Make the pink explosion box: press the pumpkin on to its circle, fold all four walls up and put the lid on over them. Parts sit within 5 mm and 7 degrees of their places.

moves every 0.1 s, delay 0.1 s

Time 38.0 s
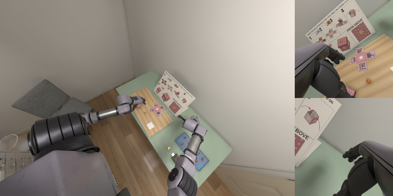C560 R589703308500600500582500557096t515488623i526605624m505606625r484606622l460602603e537626223 L483694341500600500418500443096t515512623i526395624m505394625r484394622l460398603e396632284

hold
Rm500498500
Rm500481499r501490501l500498501
Rm500456485r504458494l505476507
Rm500445462r505437467l511447495
Ri500499500m500459456r503449447l512440467
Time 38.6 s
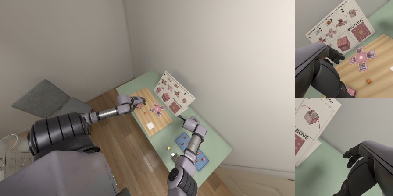C560 R589703308500600500582500557086t515488623i526605624m505572617r487576620l464587609e537626223 L483694341500600500418500443096t515512623i526395624m505394625r484394622l460398603e396632284

Rm500483469r501478457l507462454
Rr500496479l501490466
Ri500501500m500499494r500499494l499502485
Rm500500496r500501495l500501494
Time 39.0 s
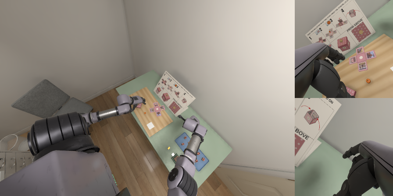C560 R589703308500600500582500557071t515488623i526604625m505544578r489539570l473537564e537626223 L483694341500600500418500443096t515512623i526395624m505394625r484394622l460398603e396632284

Rm500500497 Lt507496501i500497499m500499500
Rr500501498 Lt537474501i501491496m500491499r500496499
Rl500500499 Lt558443487i503475486m500478495r499486495l499495497
Lt550418467i504468477m500461483r497472485l498490493
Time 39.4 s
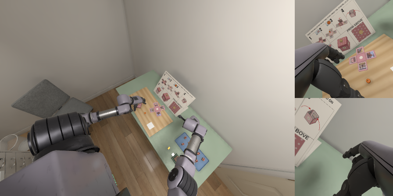C560 R589703308500600500582500557072t515488623i526605625m505544575r489540566l473537560e537626223 L483694341500600500418500443095t539498625i526389622m505388625r484391621l460398603e396632284

Lt510412453i503471476m500465479r497469480l496483486
Lt485439464i502485485l496484484
Li501496496m500491491l498493493
Lt488491497i500498498m500499499
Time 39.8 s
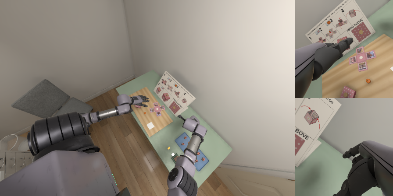C560 R589703308500600500582500557072t515488623i526605625m505544575r489540566l473538560e537626223 L483694341500600500418500443033t566403577i530360601m505349604r480358601l456381589e396632284

Lt494503506i499507506m500524517r501512510l500499498
Lt491511513i498517514m500582519r506560521l506525514
Lt483517516i497524517m500607479r509598492l514567507
Lt475516511i498516510m500580443r507586450l516580472
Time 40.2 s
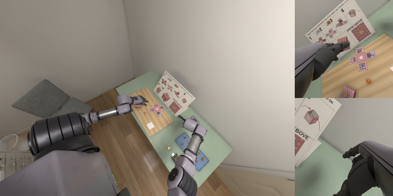C560 R589703308500600500582500557072t515488623i526605625m505544575r489540566l473538560e537626223 L483694341500600500418500443005t557408587i528372611m505405626r484397621l460396601e396632284

Lt480511505i499511506m500531445r503542439l510552450
Lt491510502i499507503r500507464
Lt497509498i499506503m500499493
Lt498509496r500500497l500499496
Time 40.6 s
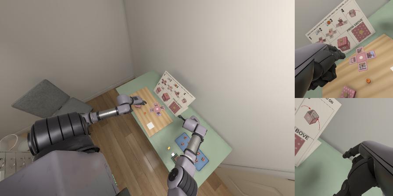C560 R589703308500600500582500557072t515488623i526605625m505544575r489540566l473538560e537626223 L483694341500600500418500443000t535410599i527388620m505460566r489463561l473464557e396632284

R501500500
R505498500501501498500 Lt499504499l500500499
R512496501503501494500 Lt499503499
R520494502504501491500
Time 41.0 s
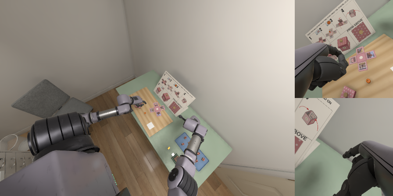C560 R591703308503600501582497556072t515488623i526605625m505544575r489540566l473538560e537626223 L483694341500600500418500443000t533420595i526390621m505460564r489463559l473464555e396632284

R527490502506502488500
R533484503509502484500
R535480504511500482500
R535475506512497480500
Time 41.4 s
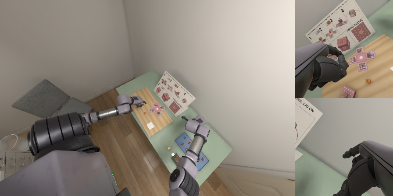C560 R604697310523597512581475553072t515488623i526605625m505544575r489540566l473538560e538627222 L483694341500600500418500443000t532422594i526390621m505460564r489463559l473464554e396632284

R534469509513495479500
R529467510514492480500
R524464511514488481500
R517465511512484483500
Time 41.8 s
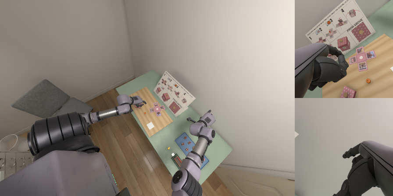C560 R619683315548581534562441552072t515488623i526605625m505544575r489540566l473538560e541627220 L483694341500600500418500443000t532422594i526390621m505460564r489463559l473464554e396632284

R509468511510480486500e506500496
R502474508507477489500
R495482505502476493500
R492490499497475497500
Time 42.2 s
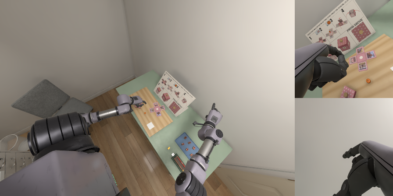C560 R622669320547565560531425558072t515488623i526605625m505544575r489540566l473538560e544626219 L483694341500600500418500443000t532422594i526390621m505460564r489463559l473464554e396632284

R491498493492476501500
R493505486487479504500
R496509480483483506500
R501511474480488508500
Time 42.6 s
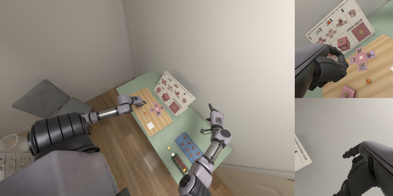C560 R617670316524575561510435576072t515488623i526605625m505544575r489540566l473538560e547626217 L483694341500600500418500443000t532422594i526390621m505460564r489463559l473464554e396632284

R505511469477493509500
R509508466477498509500
R511504466478502509500
R513501467480505507500
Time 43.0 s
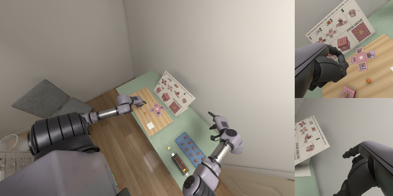C560 R619675301508594534510465593072t515488623i526605625m505544575r489540566l473538560e551624216 L483694341500600500418500443000t532422594i526390621m505460564r489463559l473464554e396632284

R513499469482507506500
R512498472484508505500
R511496478487508503500
R508495483490506502500
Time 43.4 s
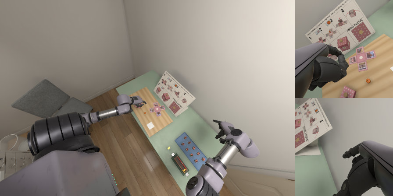C560 R625675286501600509522491597072t515488623i526605625m505544575r489540566l473538560e553622215 L483694341500600500418500443000t532422594i526390621m505460564r489463559l473464554e396632284

R505497488493504501500
R503499494
R500500499499501500500
R500500500
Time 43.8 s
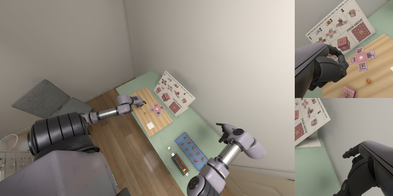C560 R627673282500600500528500596072t515488623i526605625m505544575r489540566l473538560e554622216 L483694341500600500418500443000t532422594i526390621m505460564r489463559l473464554e396632284

hold
hold
Rt500502501i500498501 L512495498500504499500
Rt500505501i499494501 L526489496500509498500
Rt500509501i499491501 L538484494500512497500
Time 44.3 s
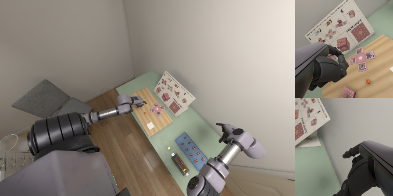C560 R627674282500600500528500596071t515488623i526605625m505544575r489540566l473538560e554622216 L485693341501600500417501445000t532422594i526390622m505460564r489463559l473464554e397633284

Rt500511501i499490500 L545481493500514496500
Rt500511500i499490499 L549480492501516495500
Rt500508500i499490494 L548480493501516496500
Ri499490490 L547480493500516496500
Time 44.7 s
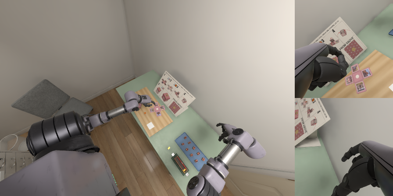C560 R627674282500600500528500596053t515500626i525592625m505544575r489540566l473538560e554622216 L504685338507600500407506464000t532422594i526390622m505460564r489463559l473464554e412641284

Rt500501496i500491487 L549479493500516495500
Rt500505492i500491489 L549480492500516496500
Rt500508488i499491494 L548480492500515496500
Rt500510487i500496498 L548480493500515496500
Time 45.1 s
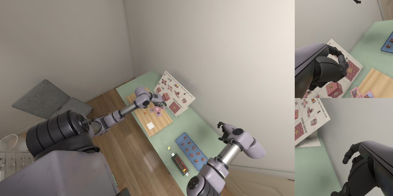C560 R627674282500600500528500596039t515506622i524578611m505544575r489540566l473538560e554622216 L526676335512599499402512488000t532422594i526390622m505460564r489463559l473464554e434647285

Rt500510491i500496500 L547480493500516496500
Rt500510496i500496500 L548480493500516495500
Rt500501501i500496499m500500499 L548480493501515495500
Rt501510497i499487495m500500497r500500498l500500498 L546481493501515496500
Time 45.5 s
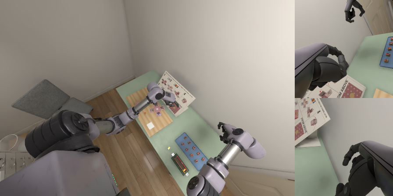C560 R627674282500600500528500596023t515519609i523571610m505544575r489540566l473538560e554622216 L548667331518598495402519512000t532422594i526390622m505460564r489463559l473464554e457646287

Rt500502499i500500501m500499500r500499500l500499500 L543482493500514496500
R500499501t500505498i500498500m500499500r500500499l500500499 L531487496500510497500
R499500500500500501500t499498501i500506503m500500502r500500501l500500501 L519492497500506498500
Ri500503501 L508496498
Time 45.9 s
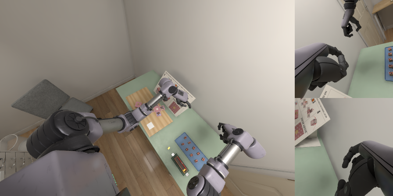C560 R627673282500600500528500596015t516524608i523566609m505543574r489540565l473537559e554622216 L566660329522597492408524531000t532422594i526390622m505460564r489463559l473464554e476640290

R500500500 L502499500500501500500
hold
hold
L500500500
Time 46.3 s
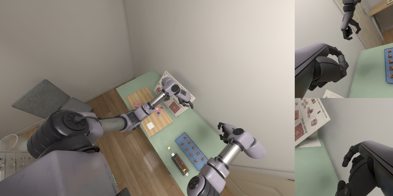C560 R627673282500600500528500596018t515523609i523569610m505543575r489540566l473537559e554621216 L568659328522597491409524534000t532422594i526390622m505460564r489463559l473464554e479639291

hold
R500499500e500504500 L500499500e501504500
Re500509501 Le501508501
Re500512501 Le502510502
Re500513501 Le503512502
